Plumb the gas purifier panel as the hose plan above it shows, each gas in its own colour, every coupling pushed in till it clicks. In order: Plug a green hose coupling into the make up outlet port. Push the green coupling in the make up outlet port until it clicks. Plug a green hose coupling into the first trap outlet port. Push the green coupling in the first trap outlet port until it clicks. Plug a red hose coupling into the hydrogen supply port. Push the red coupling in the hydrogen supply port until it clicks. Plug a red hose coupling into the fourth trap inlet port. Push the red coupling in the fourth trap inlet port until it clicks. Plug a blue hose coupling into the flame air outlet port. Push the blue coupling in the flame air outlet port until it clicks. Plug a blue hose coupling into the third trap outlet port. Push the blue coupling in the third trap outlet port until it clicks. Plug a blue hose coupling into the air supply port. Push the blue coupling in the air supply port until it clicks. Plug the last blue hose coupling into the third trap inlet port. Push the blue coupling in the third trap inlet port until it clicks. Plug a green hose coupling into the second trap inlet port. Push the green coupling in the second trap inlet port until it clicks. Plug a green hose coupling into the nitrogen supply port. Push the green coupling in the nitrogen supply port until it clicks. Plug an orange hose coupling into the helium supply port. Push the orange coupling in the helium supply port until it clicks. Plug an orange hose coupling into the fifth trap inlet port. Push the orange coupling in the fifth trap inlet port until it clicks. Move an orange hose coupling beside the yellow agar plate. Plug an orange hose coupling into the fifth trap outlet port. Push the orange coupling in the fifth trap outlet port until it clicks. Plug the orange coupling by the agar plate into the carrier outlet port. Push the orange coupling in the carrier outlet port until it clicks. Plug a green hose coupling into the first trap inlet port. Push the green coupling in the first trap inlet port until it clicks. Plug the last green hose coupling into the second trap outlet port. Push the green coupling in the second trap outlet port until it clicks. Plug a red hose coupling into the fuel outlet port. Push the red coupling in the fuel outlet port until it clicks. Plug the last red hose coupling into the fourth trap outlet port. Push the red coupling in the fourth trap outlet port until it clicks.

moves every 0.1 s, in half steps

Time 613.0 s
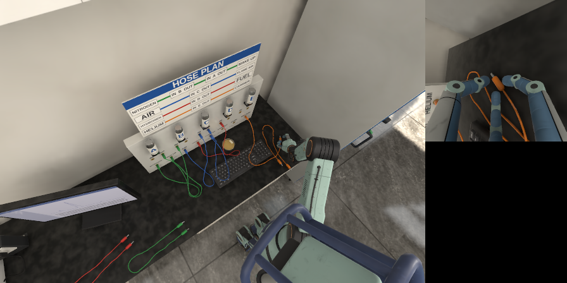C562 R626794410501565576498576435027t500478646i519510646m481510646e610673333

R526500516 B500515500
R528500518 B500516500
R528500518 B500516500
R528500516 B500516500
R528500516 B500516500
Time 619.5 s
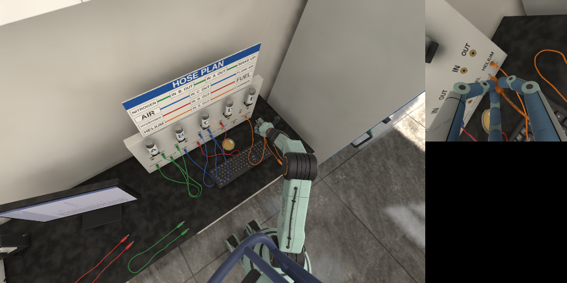C562 R576760421478561576535578448008t500490643i513504644m488504644e578662312

R410494538506474496500
R426502542504478496500
R442508542504484496500
R462508534502490498500m516498492
R478506524t500499500
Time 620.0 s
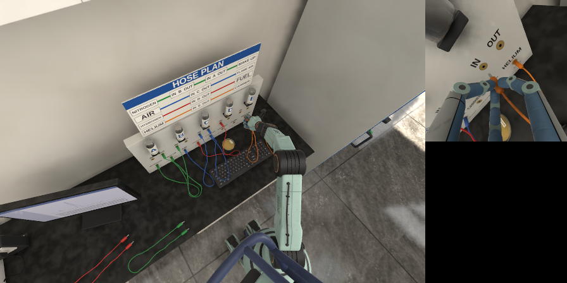C562 R557761432468560573547577457008t500490643i513504644m488504644e573669318

R490504512
R496502504i484498492
R500500502
R500500502502500500500
hold
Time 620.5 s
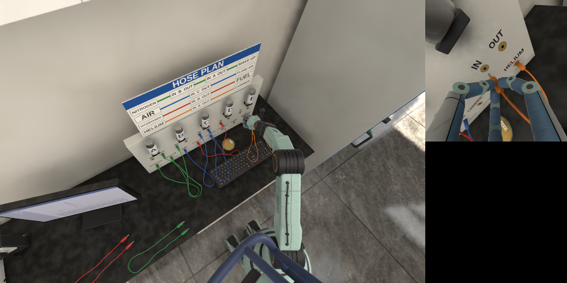C562 R556761434467559574547578458009t500489643i513504644m488504644e572671319

hold
hold
R494498510498500498500t500503499i482497490m519497490
R486498520496500498500i481497490m519496489
R486500520496500498500i481497489m520496489
